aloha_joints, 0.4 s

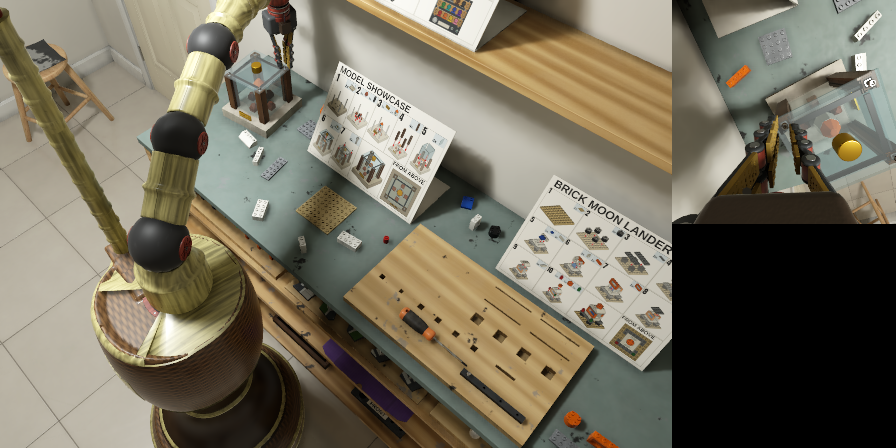R joints -37 52 9 43 0 75 136, 677 490 188, 0 0 -100, -99 15 0, 15. Torso joints 212. Base. Camera -65 -753 1298, 35 47 -81, 79 -61 -1
[-0.647, 0.905, 0.158, 0.756, 0.004, 1.315, 2.366, 0.11, 0.212, 0.000, 0.000, 0.000]

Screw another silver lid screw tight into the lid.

[-0.651, 0.881, 0.175, 0.785, -0.001, 1.288, 1.601, 0.00, 0.212, 0.000, 0.000, 0.000]
